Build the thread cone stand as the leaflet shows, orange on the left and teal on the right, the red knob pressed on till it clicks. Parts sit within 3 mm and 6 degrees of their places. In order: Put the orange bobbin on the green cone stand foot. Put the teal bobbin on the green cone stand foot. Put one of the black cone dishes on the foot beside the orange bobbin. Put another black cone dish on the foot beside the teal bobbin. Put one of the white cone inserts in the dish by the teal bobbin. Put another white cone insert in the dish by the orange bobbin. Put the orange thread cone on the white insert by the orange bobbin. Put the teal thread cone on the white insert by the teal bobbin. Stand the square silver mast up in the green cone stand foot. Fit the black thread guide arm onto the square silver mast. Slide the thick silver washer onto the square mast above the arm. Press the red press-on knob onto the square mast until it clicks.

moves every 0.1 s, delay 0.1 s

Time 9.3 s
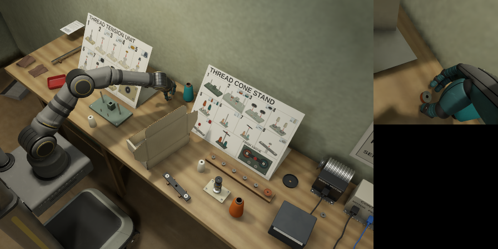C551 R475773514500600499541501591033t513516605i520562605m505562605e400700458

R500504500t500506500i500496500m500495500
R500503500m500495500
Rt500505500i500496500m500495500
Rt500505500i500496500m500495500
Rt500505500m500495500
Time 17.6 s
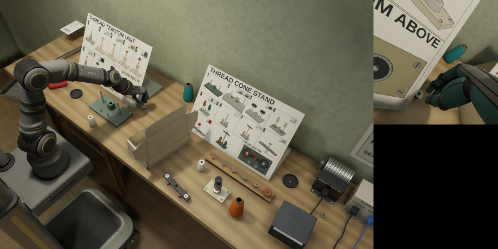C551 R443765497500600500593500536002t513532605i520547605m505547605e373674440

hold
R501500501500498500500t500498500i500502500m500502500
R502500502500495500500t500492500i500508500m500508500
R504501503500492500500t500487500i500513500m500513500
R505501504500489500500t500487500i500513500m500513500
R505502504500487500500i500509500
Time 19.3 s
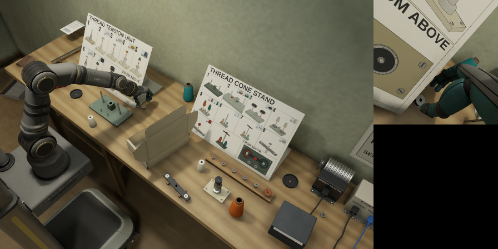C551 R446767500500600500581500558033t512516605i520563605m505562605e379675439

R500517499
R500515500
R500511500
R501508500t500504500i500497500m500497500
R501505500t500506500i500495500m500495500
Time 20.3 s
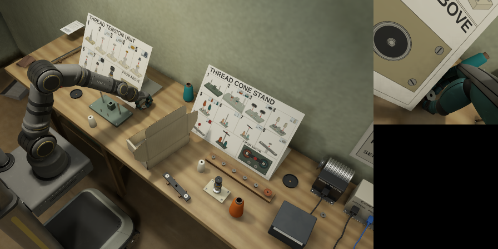C551 R446775500500600500581500559020t512522605i520555606m505555605e381677443

Rt500508499i500494500m500494500
Rt501505499i500498500m500499500
Rt501509497i499498498m500498498
Rt501513496i499496498m500497497
Rm500496498
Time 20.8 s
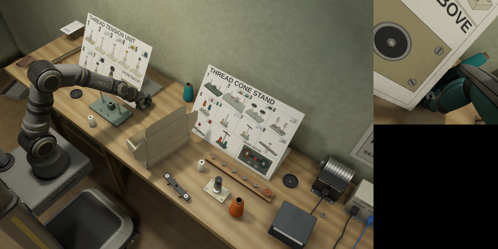C551 R446775500500600500581500559015t512524605i520551606m505552606e381677443

Rt501511497
R501497500
R501492499
R503484496500498500500
R506476491500496500500
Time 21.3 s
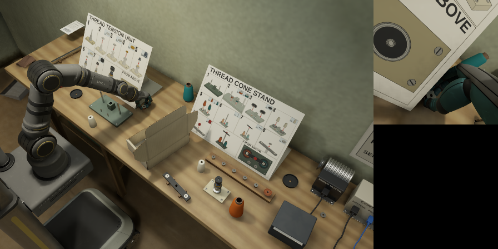C551 R446774500500600500581500559013t512526605i521551606m506552605e381677442

R510470483500493501500
R514466476500491500500
R518463469500488500500
R520462465500485500500
R521463464500485501500
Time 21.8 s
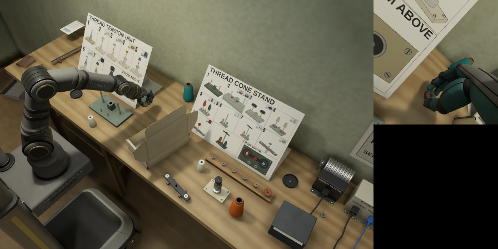C551 R450762492500600500574500567013t512526605i521551606m506552605e381674429

R519466467500486500500
R516472473500489500500
R512479479500491500500
R507488488
hold
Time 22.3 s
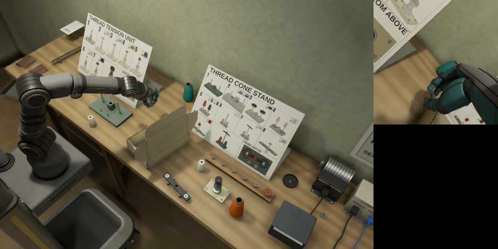C551 R458748478500600500560500580013t512526605i521551606m506552605e380673422

R501499499
hold
hold
B499502500
B497509500
B494519500
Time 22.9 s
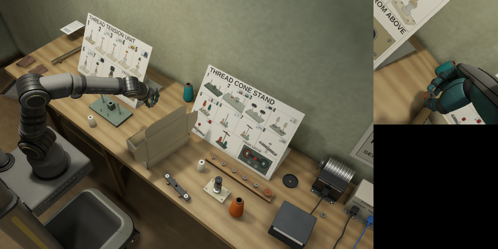C551 R458746477500600500558500581013t512526605i521551606m506552605e380673421

B491530500
B488540501
B485548501
B482555501
B481561500
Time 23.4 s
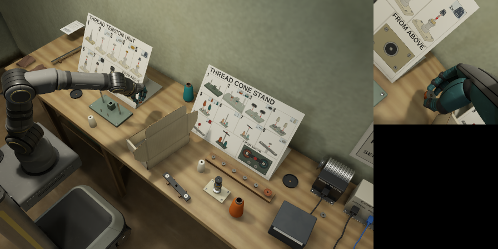C551 R443746484500600500558500581013t512526605i521551606m506552605e364673428

Rt501509498i498494498m500495498 B480566501
B479568501
B478568501
B479567500
B480564501
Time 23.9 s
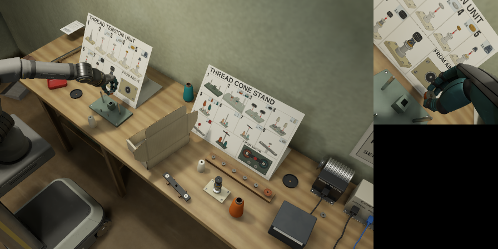C551 R410746497500600500558500582013t512525605i520551605m506552605e331673440

B481560501
B483554501
B485546500
B488537500
B491528500
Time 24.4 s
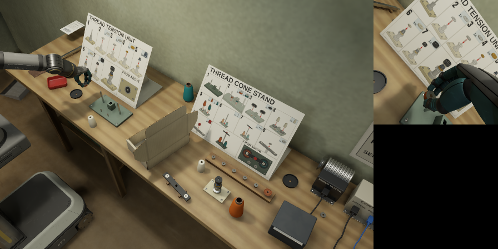C551 R380746508500600500558500582013t512525605i520551605m506552605e303673452

B495518500
hold
hold
hold
hold
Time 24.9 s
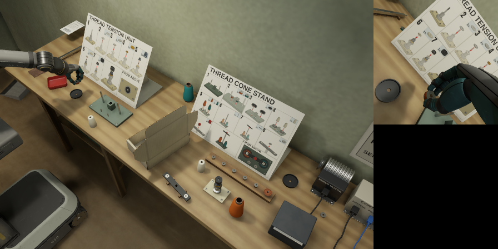C551 R373746511500600500558500582013t512525605i520551605m506552605e295673455

R501500499
R507500493500497500500
R514500485500494500500
R523500475500490500500
R531501468500487500500
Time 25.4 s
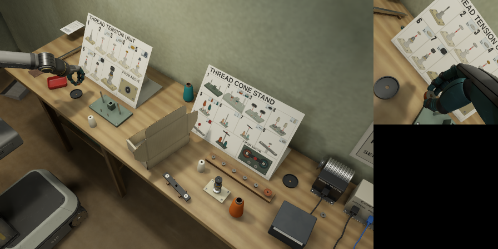C551 R375746509500600500555500583013t512525605i520551605m506552605e296673454

R536505464500484500500
R538511464500482500500
R536522471500481500500
R532531479500481500500
R525536488500484500500
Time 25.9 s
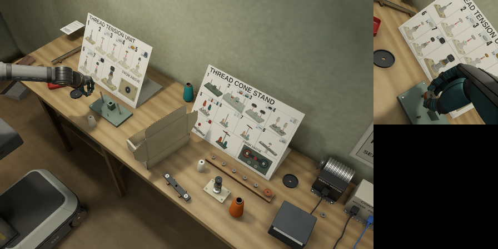C551 R390750495500600500533500594013t512525605i520551605m506552605e312682447

R518536494500488500500
R511529498500493500500
R506520500500496499500
R502510500
hold
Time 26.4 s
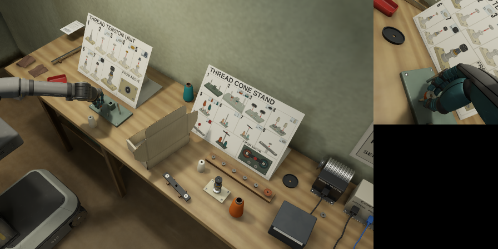C551 R398764491500600500516500599014t512525605i520551605m506552605e325694444

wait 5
R500499501
hold
hold
R500500501
R500502501500500501500
R500503501
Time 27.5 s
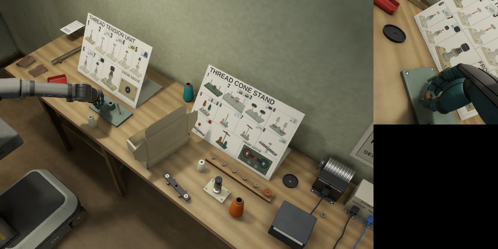C551 R398764492500600500516500599014t512525605i520551605m506552605e325694444

R500504500
R500504500
R500505500
R500506501
R500506501
